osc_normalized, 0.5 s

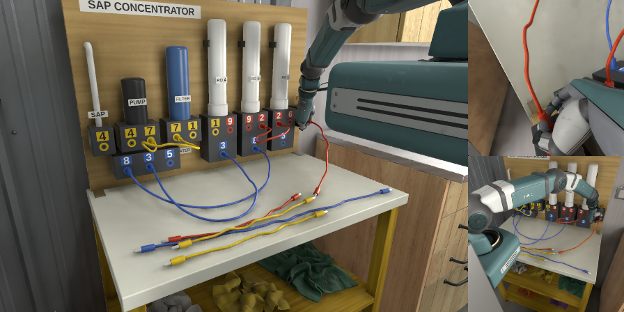R 737 -367 149, 48 -68 -55, -3 62 -79, 2, tips 18 34 107, 18 58 108, 7 45 63. Camera -136 478 404, 82 -48 -32, -51 -86 1

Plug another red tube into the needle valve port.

[-0.168, 0.002, 0.000, -0.001, 0.002, -0.026, 0.84, 0.005, -0.019, 0.002, -0.003, 0.039, 0.001, 0.000, -0.006, 0.031]
